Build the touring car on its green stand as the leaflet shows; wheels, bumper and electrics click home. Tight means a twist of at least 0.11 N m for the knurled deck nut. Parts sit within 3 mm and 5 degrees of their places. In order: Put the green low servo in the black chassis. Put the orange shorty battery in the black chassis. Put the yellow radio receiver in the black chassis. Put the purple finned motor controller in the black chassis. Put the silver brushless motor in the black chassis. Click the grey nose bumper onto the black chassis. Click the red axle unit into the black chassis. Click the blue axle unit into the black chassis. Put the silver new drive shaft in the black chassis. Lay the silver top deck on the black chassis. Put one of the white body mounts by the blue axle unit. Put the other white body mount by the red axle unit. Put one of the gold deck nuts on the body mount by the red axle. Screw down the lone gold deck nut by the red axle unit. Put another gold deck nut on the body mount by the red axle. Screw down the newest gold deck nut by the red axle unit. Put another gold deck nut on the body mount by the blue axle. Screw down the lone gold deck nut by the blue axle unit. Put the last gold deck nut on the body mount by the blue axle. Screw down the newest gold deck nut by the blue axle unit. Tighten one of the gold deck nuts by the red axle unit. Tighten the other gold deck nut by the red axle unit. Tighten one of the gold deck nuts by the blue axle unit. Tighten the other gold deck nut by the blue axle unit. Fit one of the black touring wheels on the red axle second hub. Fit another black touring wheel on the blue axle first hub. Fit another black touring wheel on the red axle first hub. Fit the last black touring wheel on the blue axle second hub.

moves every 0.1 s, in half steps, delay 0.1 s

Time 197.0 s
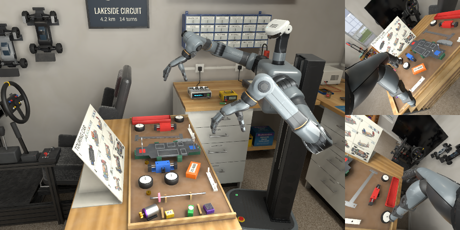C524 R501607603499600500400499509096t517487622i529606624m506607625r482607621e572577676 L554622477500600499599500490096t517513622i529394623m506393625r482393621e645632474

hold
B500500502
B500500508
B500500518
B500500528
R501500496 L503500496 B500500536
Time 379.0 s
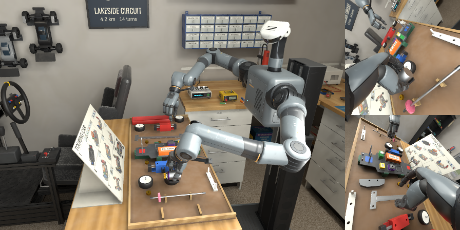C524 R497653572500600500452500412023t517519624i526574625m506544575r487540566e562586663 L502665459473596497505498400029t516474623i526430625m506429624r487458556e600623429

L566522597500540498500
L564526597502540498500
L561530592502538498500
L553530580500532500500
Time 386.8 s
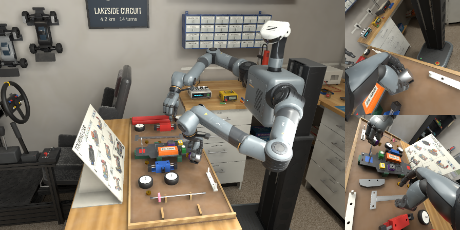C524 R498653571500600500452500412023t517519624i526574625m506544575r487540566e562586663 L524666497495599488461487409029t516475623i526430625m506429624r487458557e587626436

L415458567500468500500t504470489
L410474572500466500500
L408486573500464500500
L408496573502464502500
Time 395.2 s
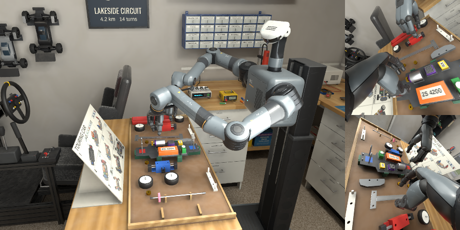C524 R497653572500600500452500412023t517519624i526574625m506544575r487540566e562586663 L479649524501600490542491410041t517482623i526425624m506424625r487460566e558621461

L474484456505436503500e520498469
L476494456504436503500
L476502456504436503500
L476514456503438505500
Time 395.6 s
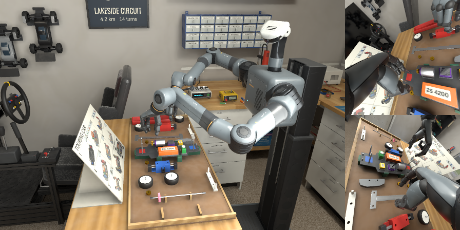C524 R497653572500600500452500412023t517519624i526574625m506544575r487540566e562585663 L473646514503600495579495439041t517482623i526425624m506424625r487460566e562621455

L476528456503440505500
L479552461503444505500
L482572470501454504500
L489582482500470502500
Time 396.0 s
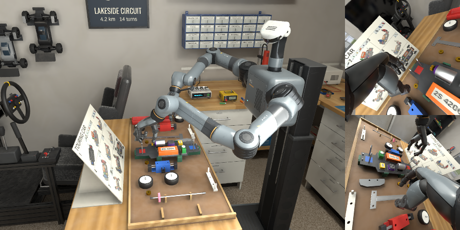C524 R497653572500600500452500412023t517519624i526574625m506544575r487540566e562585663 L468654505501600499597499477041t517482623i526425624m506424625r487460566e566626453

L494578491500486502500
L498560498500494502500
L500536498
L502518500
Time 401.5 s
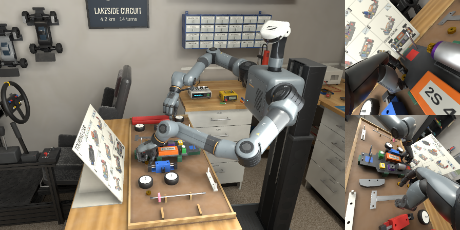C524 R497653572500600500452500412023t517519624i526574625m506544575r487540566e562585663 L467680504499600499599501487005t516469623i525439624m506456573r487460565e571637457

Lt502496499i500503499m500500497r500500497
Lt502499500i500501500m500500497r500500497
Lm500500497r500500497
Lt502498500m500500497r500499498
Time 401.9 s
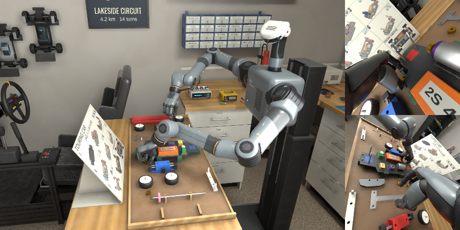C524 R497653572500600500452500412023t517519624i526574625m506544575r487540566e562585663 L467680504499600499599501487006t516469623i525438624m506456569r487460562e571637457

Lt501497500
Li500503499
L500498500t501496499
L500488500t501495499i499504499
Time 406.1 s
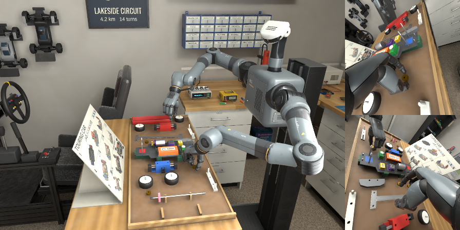C524 R498652572500600500452500412023t517519624i526574625m506544575r487540566e562585663 L523680496500600500561500421014t517475623i525433625m506456575r487460566e611623427

R536508475500478500500 L473436482
R552528464500468500500 L447426467
R564544456500460500500 L426424452
R569558453500456500500e475522483 L415426444
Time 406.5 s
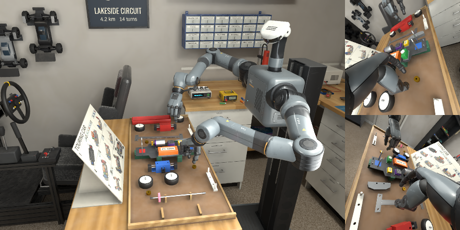C524 R505654567499600500466500406024t517518623i526574625m506544575r487540566e561586662 L517667492499600499562500421014t517475623i525433625m506456575r487460566e608618426

R569564453500458500500e471526480 L413432444
R557562460500464500500e472528478 L424450452
R542556472500474500500 L438470461
R524542484500486500500 L462494476
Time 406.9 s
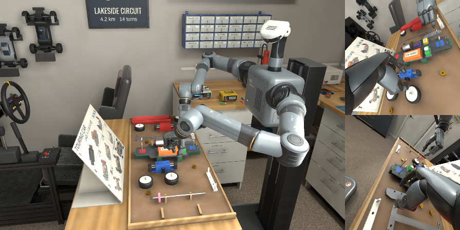C524 R519667557499600500496500400024t517518623i526574625m506544575r487540566e556592658 L499653480500600499562500421014t517475623i525433625m506456575r487460566e595616429

R511528494500494498500 L480508488
R504514499 L495510495
hold
hold
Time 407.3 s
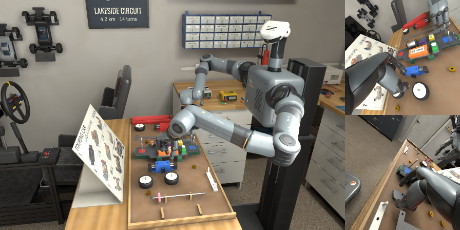C524 R522673555500600501503501400024t517518623i526574625m506544575r487540566e553595656 L494653477500600499561499421014t517475623i525433625m506456575r487460566e591617431

hold
R500516502498500502500
R500530502498498502500
R502532500
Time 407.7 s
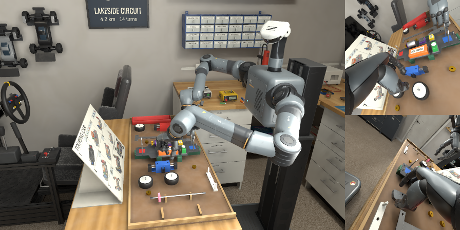C524 R522675555499600500503500400024t517518623i526574625m506544575r487540566e553596656 L494653477500600499562499421014t517475623i525433625m506456575r487460566e591617431

R502524498
R500514500 L500500500
hold
hold
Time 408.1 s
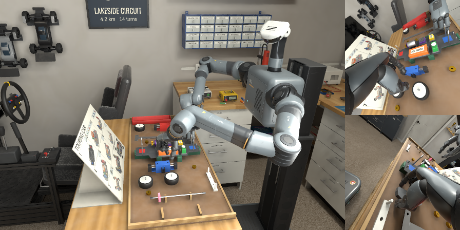C524 R522680555499600499504499400024t517518623i526574625m506544575r487540566e553599656 L494653477500600499562499421014t517475623i525433625m506456575r487460566e591617431

Rt500503500i500497500
Rt500508500i499491500
Rt500502500i500498500
Rt500506499i499495499m500500498r500500499
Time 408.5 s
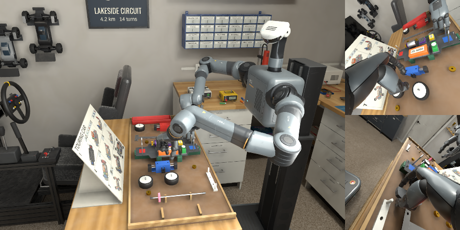C524 R522680555499600499504499400016t517523624i525568625m506544575r487540566e553599656 L494653477500600499562499421014t517475623i525433625m506456575r487460566e591617431

Rt500502500i500496500m500501500r500500501
Rt500504500m500500501
Rt500500501i500499500m500500501r500500501
Rt500502500i500498499r500500499
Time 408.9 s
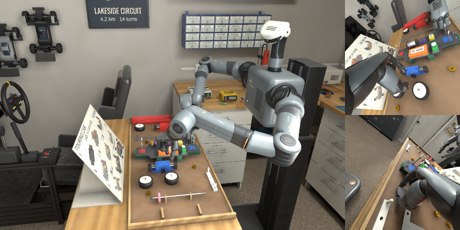C524 R522680555499600499504499400014t517525624i525566625m506544575r487540567e553599656 L494653477500600499562499421014t517475623i525433625m506456575r487460566e591617431

Rt501505499i500495498m500500497r500500497
Rt501506498
Rt501508498i500493498m500500497r500500497
Rm500500497r500500497
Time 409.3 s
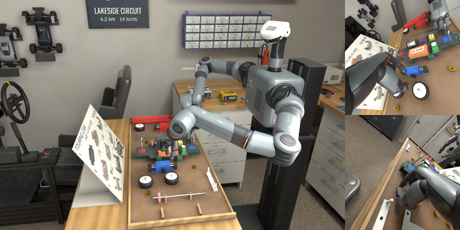C524 R522680555499600499504499400012t517526623i525565624m506544573r487540564e553599656 L494653477500600499562499421014t517475623i525433625m506456575r487460566e591617431

Rm500500497r500500497
Rm500500497r500500497
Rm500500497r500500497
R502500498i499493499m500500497
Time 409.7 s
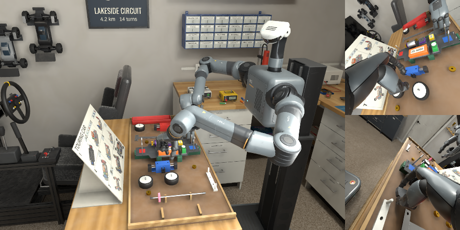C524 R522680555499600499504499400012t516526623i525565624m506544569r487540561e553599656 L494653477500600499562499421014t517475623i525433625m506456575r487460566e591617431

R505498497m500500497r500501497
R507498495
R516498489m500500497
R524500482r500501499
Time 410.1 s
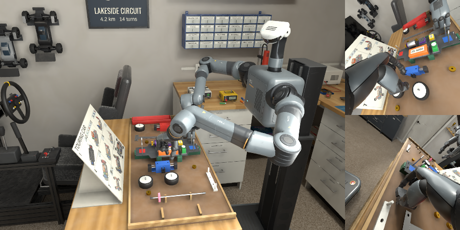C524 R523680554499600499504499400012t516526623i525565625m506544566r487541558e553599656 L494653477500600499562499421014t517475623i525433625m506456575r487460566e591617431

R519500487
hold
Rm500501499r500501499
R500500500
Rt501505499i499495498
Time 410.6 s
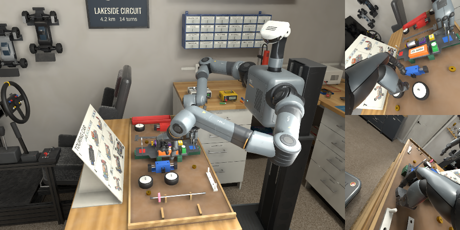C524 R526680552499600499504499400012t516526623i525565625m506545563r487542557e553600655 L494653477500600499562499421014t517475623i525433625m506456575r487460566e591617431

Rt501502500i500498500m500499500
Rt500499500i500501500m500499501r500499501
Rt500499500i500501500
Rt500498500i500502500
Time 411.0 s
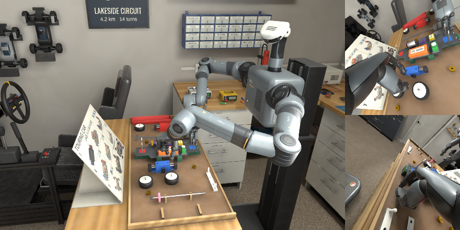C524 R526680552499600499504499400013t516525623i525566625m506544564r487542557e552600655 L494653477500600499562499421014t517475623i525433625m506456575r487460566e591617431

Rt500498500i500502500
Rt500497500i500503500
Rt500498500i500504500m500500503r500499503
Ri500503500m500500506r500499505
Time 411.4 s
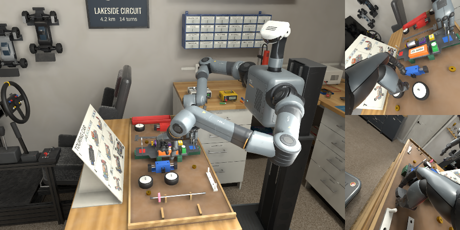C524 R526680552499600499504499400017t516523623i525569625m506544564r487542557e552600655 L494653477500600499562499421014t517475623i525433625m506456575r487460566e591617431

Rt501500500m500500506r500498506
Rm500500506r500499506
Rm500500505
Rm500500504r500501503
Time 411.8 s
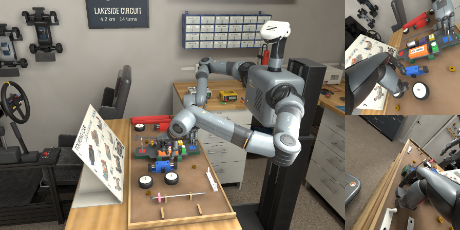C524 R526680552499600499504499400018t517522623i526571625m506544571r487539564e552600655 L494653477500600499562499421014t517475623i525433625m506456575r487460566e591617431

hold
hold
R500486500 L503490507500502500500
R498470502 L506480520500504500500
R490458510 L515476548500508500500
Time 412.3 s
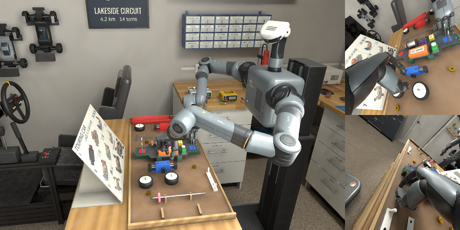C524 R526679552499600499504499400018t517522623i526571625m506544574r487540566e553599655 L494653477500600499561499421014t517475623i525433625m506456575r487460566e591617431

R479456522500498500500 L525480578500514500500
R454458546500496500500 L532486602500518500500
R431464570500494500500 L535492617500520500500
R416468583500492498500 L536494624500520500500
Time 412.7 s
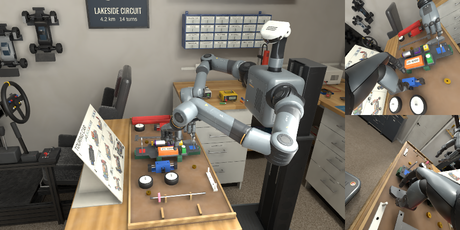C524 R521670557498600500505500400018t517522623i526571625m506544574r487540566e555594658 L499649492500600499554499416014t517475623i525433625m506456575r487460566e588618432

R408474590500492498500e507490506 L538498624500520500500
R408480592500492498500e500498500 L539500622500522498500
R408486590500492500500e493508494 L539504622502522498500
R419496579502494500500e488512489 L539506622502520500500
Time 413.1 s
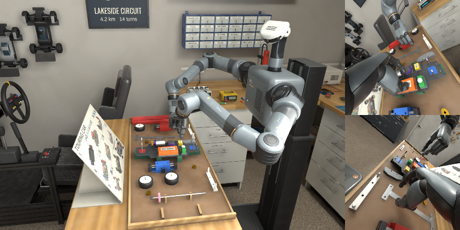C524 R502664576499600499511500401018t517522623i526571625m506544574r487540566e558592660 L507648519500600499540499408014t517475623i525433625m506456575r487460566e579621439

R431504568502494500500e481514484 L539510620500520500500
R456514544e484514487 L536514607500518500500
R477518522e489512492 L529518589502516500500
R493512507e495508497 L519520557502510500500
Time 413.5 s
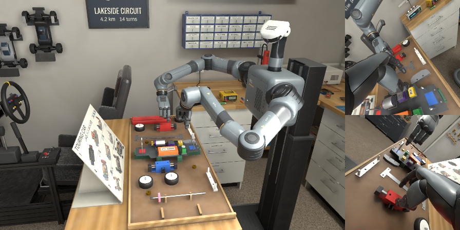C524 R488665590500600500515500401018t517522623i526571625m506544574r487540566e555595657 L515650544500600499526499403014t517475623i525433625m506456575r487460566e568625450

Re498502500 L511520529502506500500
R502500498 L504514509
hold
hold
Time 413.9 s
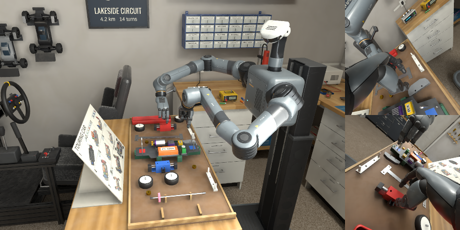C524 R487667591500600500515500401018t517522623i526571625m506544574r487540566e554596657 L518654552500600499520499402014t517475623i525433625m506456575r487460566e566627454

hold
Li500499500
Lt500504501i501494501m500500504
Lt500515502i502483502m500495522
Lt500528501i503470501m500471544
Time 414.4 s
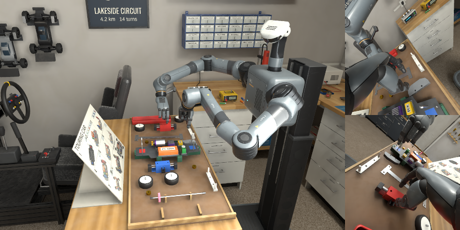C524 R487667591500600500515500401018t517522623i526571625m506544574r487540566e554596657 L518654552500600500520500402017t517477624i526429625m506456577r487460566e566627454

Lt500532498i503469498m500448544
Lt500525496i502480497m500447527
Li501490497m500461508
Lm500481500
